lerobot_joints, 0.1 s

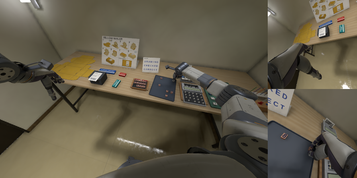R joints 58 58 -63 66 -136 59 -122, 646 -550 21, 0 0 -100, 75 -66 0, 4, tips 15 32 124, 16 60 125, 6 43 73, -10 40 64, -21 40 58. L joints 65 57 -42 121 61 -97 49, 518 260 257, 0 0 -100, -100 0 0, 96, tips 15 12 123, 21 -106 124, 4 -106 125, -13 -107 122, -28 -104 102. Torso joints 642. Base. Camera 127 -21 574, 66 -18 -73, -26 -96 0
{"right_j1.pos": 57.6, "right_j2.pos": 57.6, "right_j3.pos": -63.2, "right_j4.pos": 66.2, "right_j5.pos": -136.0, "right_j6.pos": 59.0, "right_j7.pos": -122.1, "right_grip.pos": 5, "right_thumb_x.pos": 15.0, "right_thumb_y.pos": 32.2, "right_thumb_z.pos": 124.0, "right_index_x.pos": 15.6, "right_index_y.pos": 59.9, "right_index_z.pos": 125.4, "right_middle_x.pos": 6.4, "right_middle_y.pos": 43.4, "right_middle_z.pos": 72.7, "right_ring_x.pos": -9.6, "right_ring_y.pos": 40.2, "right_ring_z.pos": 64.0, "right_little_x.pos": -21.3, "right_little_y.pos": 39.6, "right_little_z.pos": 58.2, "left_j1.pos": 65.0, "left_j2.pos": 57.1, "left_j3.pos": -41.8, "left_j4.pos": 121.4, "left_j5.pos": 60.8, "left_j6.pos": -97.3, "left_j7.pos": 48.8, "left_grip.pos": 100, "left_thumb_x.pos": 15.0, "left_thumb_y.pos": 12.0, "left_thumb_z.pos": 123.1, "left_index_x.pos": 21.1, "left_index_y.pos": -105.6, "left_index_z.pos": 124.2, "left_middle_x.pos": 4.0, "left_middle_y.pos": -106.2, "left_middle_z.pos": 125.3, "left_ring_x.pos": -12.6, "left_ring_y.pos": -106.9, "left_ring_z.pos": 121.5, "left_little_x.pos": -28.2, "left_little_y.pos": -104.4, "left_little_z.pos": 102.2, "t1.pos": 641.8, "forward.pos": 0.0, "left.pos": 0.0, "turn_left.pos": 0.0}

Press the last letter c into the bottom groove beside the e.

{"right_j1.pos": 59.4, "right_j2.pos": 58.6, "right_j3.pos": -62.8, "right_j4.pos": 69.2, "right_j5.pos": -135.5, "right_j6.pos": 62.2, "right_j7.pos": -122.1, "right_grip.pos": 0, "right_thumb_x.pos": 17.1, "right_thumb_y.pos": 49.1, "right_thumb_z.pos": 118.4, "right_index_x.pos": 18.5, "right_index_y.pos": 44.1, "right_index_z.pos": 119.1, "right_middle_x.pos": 6.4, "right_middle_y.pos": 43.4, "right_middle_z.pos": 69.8, "right_ring_x.pos": -9.6, "right_ring_y.pos": 40.2, "right_ring_z.pos": 61.1, "right_little_x.pos": -20.6, "right_little_y.pos": 40.5, "right_little_z.pos": 55.8, "left_j1.pos": 65.0, "left_j2.pos": 57.2, "left_j3.pos": -41.8, "left_j4.pos": 121.4, "left_j5.pos": 60.8, "left_j6.pos": -97.2, "left_j7.pos": 48.8, "left_grip.pos": 100, "left_thumb_x.pos": 15.0, "left_thumb_y.pos": 12.0, "left_thumb_z.pos": 123.1, "left_index_x.pos": 21.1, "left_index_y.pos": -105.6, "left_index_z.pos": 124.2, "left_middle_x.pos": 4.0, "left_middle_y.pos": -106.2, "left_middle_z.pos": 125.3, "left_ring_x.pos": -12.6, "left_ring_y.pos": -106.9, "left_ring_z.pos": 121.5, "left_little_x.pos": -28.2, "left_little_y.pos": -104.3, "left_little_z.pos": 102.2, "t1.pos": 641.8, "forward.pos": 0.0, "left.pos": 0.0, "turn_left.pos": 0.0}
